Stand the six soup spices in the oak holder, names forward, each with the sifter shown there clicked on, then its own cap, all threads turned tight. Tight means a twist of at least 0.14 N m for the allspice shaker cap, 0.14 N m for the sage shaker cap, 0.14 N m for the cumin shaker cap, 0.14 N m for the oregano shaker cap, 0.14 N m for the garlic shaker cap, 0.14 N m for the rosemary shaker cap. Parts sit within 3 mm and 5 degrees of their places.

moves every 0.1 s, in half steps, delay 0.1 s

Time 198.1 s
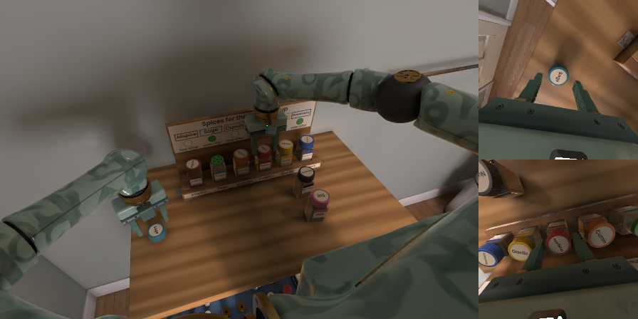C544 R518626392500600498407500462053e576556351 L441640337499600500581501559060e421568270

R501498498499386502500
R501498498500386500500
R500500500500388500500
R500500500499412502500
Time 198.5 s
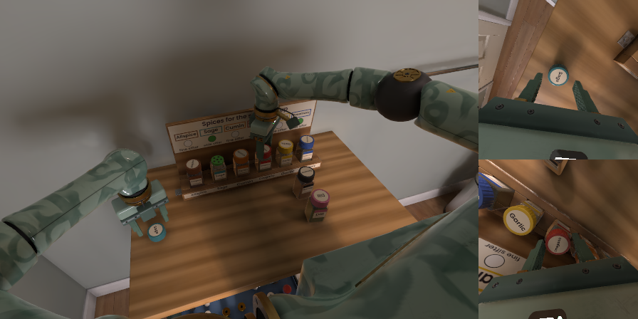C544 R518626391501600498464498407053e575556351 L441640337499600500581501559060e421568270

R501500498499454502500
hold
hold
R500498500
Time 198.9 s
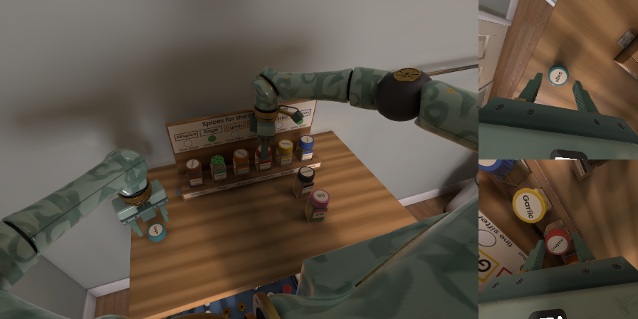C544 R518626391500600498494498400053e575555351 L441640337499600500581501559060e421568270

hold
hold
R501482498 L501514498
R503464497500496500500 L503528499498500499500
